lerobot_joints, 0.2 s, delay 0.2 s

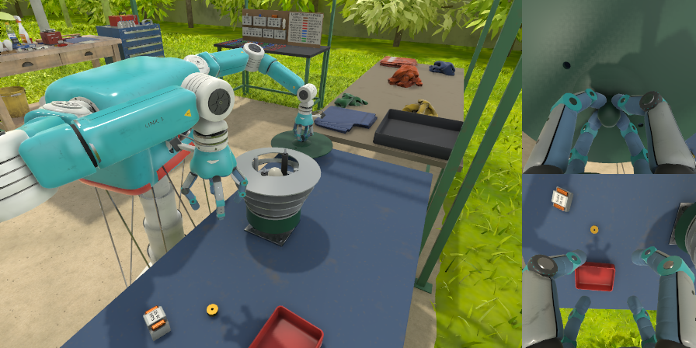R joints 84 75 -61 116 105 -98 26, 401 -286 312, 1 -1 -100, 83 56 0, 69, tips 0 -41 123, 41 0 123, 0 41 123, -41 0 123. L joints 57 85 -78 87 -84 65 -1, 428 536 82, -1 0 -100, 97 -24 -1, 16, tips 0 14 121, 13 0 121, 0 -15 122, -16 0 121. Torso joints 441. Base. Camera 629 -704 679, -26 80 -54, 95 31 1
{"right_j1.pos": 84.5, "right_j2.pos": 75.5, "right_j3.pos": -61.1, "right_j4.pos": 115.6, "right_j5.pos": 105.3, "right_j6.pos": -97.6, "right_j7.pos": 26.2, "right_grip.pos": 55, "right_thumb_x.pos": 0.0, "right_thumb_y.pos": -41.5, "right_thumb_z.pos": 122.9, "right_index_x.pos": 41.4, "right_index_y.pos": 0.0, "right_index_z.pos": 123.4, "right_middle_x.pos": 0.0, "right_middle_y.pos": 41.0, "right_middle_z.pos": 122.7, "right_ring_x.pos": -41.5, "right_ring_y.pos": 0.0, "right_ring_z.pos": 122.9, "left_j1.pos": 57.4, "left_j2.pos": 85.1, "left_j3.pos": -78.0, "left_j4.pos": 86.8, "left_j5.pos": -83.7, "left_j6.pos": 65.3, "left_j7.pos": -0.8, "left_grip.pos": 12, "left_thumb_x.pos": 0.0, "left_thumb_y.pos": 13.5, "left_thumb_z.pos": 120.7, "left_index_x.pos": 13.4, "left_index_y.pos": 0.0, "left_index_z.pos": 121.1, "left_middle_x.pos": 0.0, "left_middle_y.pos": -15.5, "left_middle_z.pos": 121.5, "left_ring_x.pos": -15.6, "left_ring_y.pos": 0.0, "left_ring_z.pos": 121.3, "t1.pos": 440.5, "forward.pos": 0.0, "left.pos": 0.0, "turn_left.pos": 0.0}

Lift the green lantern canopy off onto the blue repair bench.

{"right_j1.pos": 84.4, "right_j2.pos": 75.6, "right_j3.pos": -61.1, "right_j4.pos": 115.7, "right_j5.pos": 105.3, "right_j6.pos": -97.5, "right_j7.pos": 26.2, "right_grip.pos": 55, "right_thumb_x.pos": 0.0, "right_thumb_y.pos": -40.8, "right_thumb_z.pos": 122.8, "right_index_x.pos": 41.1, "right_index_y.pos": 0.0, "right_index_z.pos": 123.0, "right_middle_x.pos": 0.0, "right_middle_y.pos": 41.4, "right_middle_z.pos": 122.7, "right_ring_x.pos": -41.8, "right_ring_y.pos": 0.0, "right_ring_z.pos": 122.9, "left_j1.pos": 53.9, "left_j2.pos": 81.4, "left_j3.pos": -78.9, "left_j4.pos": 83.5, "left_j5.pos": -85.5, "left_j6.pos": 60.8, "left_j7.pos": -1.0, "left_grip.pos": 1, "left_thumb_x.pos": -0.5, "left_thumb_y.pos": -17.9, "left_thumb_z.pos": 93.2, "left_index_x.pos": -28.6, "left_index_y.pos": -1.0, "left_index_z.pos": 76.1, "left_middle_x.pos": -1.0, "left_middle_y.pos": 28.6, "left_middle_z.pos": 70.5, "left_ring_x.pos": 28.4, "left_ring_y.pos": -1.0, "left_ring_z.pos": 71.8, "t1.pos": 440.7, "forward.pos": 0.0, "left.pos": 0.0, "turn_left.pos": 0.0}
